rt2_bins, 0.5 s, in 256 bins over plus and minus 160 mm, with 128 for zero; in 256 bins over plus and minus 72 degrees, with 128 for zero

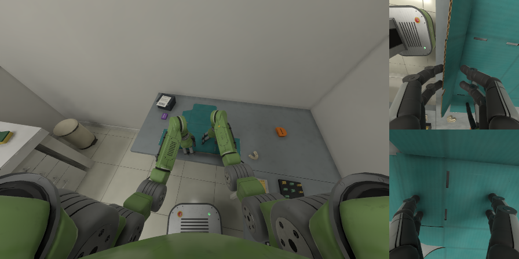R 548 -128 15, 0 0 -100, 4 100 0, 126, tips 19 -74 147, 18 74 147, -18 74 146, -18 -74 146. L 469 20 65, 0 -23 -97, 100 -4 1, 29, tips 18 19 146, 18 -26 146, -18 -29 147, -18 20 147. Base. Head 0 55. Camera 105 0 794, 57 0 -82, 0 -100 0

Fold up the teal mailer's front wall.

0 128 127 130 128 128 128 18 128 128 128 128 128 128 128 128 128 128 128 128 121 128 129 127 128 128 215 128 122 128 128 128 128 128 128 128 128 122 128 128 128 128 128 128
